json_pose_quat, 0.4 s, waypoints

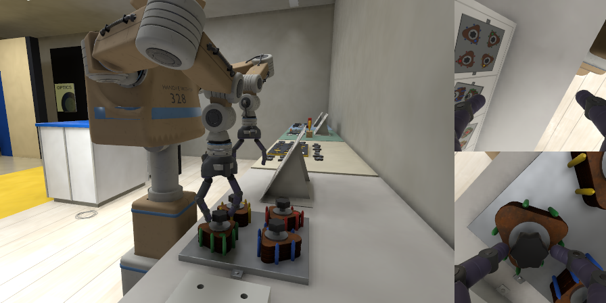R 294 -239 95, 0 0 -100, 71 71 0, 45, tips 0 -32 146, 0 30 146. L 277 184 135, 0 0 -100, -92 -40 0, 102, tips 0 60 146, 0 -59 147. Base. Camera 484 -810 352, -28 94 -17, 96 29 0
{"right": {"position": [0.294, -0.239, 0.095], "rotation": [0.001, -0.383, -0.924, 0.000], "gripper": 0.045, "thumb": [0.000, -0.032, 0.146], "index": [0.000, 0.030, 0.146]}, "left": {"position": [0.277, 0.184, 0.135], "rotation": [0.001, 0.836, -0.548, 0.000], "gripper": 0.102, "thumb": [0.000, 0.060, 0.146], "index": [0.000, -0.059, 0.147]}, "base": [0.000, 0.000, 0.000]}

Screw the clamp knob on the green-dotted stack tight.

{"right": {"rotation": [-0.001, 0.063, -0.998, -0.001], "gripper": 0.049, "thumb": [0.000, -0.034, 0.146], "index": [0.000, 0.033, 0.146]}, "left": {"position": [0.277, 0.184, 0.136], "index": [0.000, -0.060, 0.147]}}
